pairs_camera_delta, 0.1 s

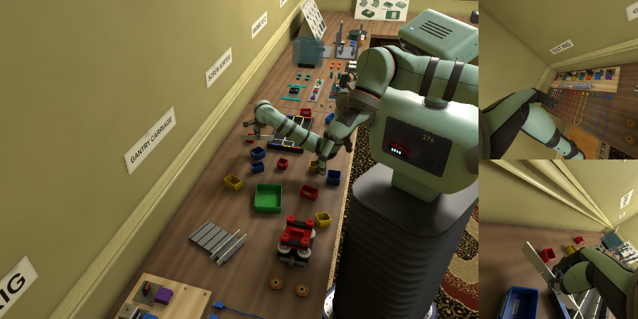R 84 -103 1652, 5 81 59, -10 -58 81, 0, tips 13 35 105, 20 47 105, 6 46 105. L 202 -3 784, 5 80 59, 75 -42 50, 81, tips 13 10 103, 18 -89 104, 3 -90 105. Base. Camera 985, -4 -80 -59

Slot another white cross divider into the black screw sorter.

R: position x=+37 y=-29 z=+37 rotation rx=+0.8 ry=+4.1 rz=+2.8 thumb thumb_x=+1 thumb_y=+11 thumb_z=-4 index index_x=-1 index_y=-5 index_z=-2 middle middle_x=-1 middle_y=-6 middle_z=-3 | L: position x=+0 y=+0 z=+0 | base forward=+0 left=+0 turn_left=+0.0
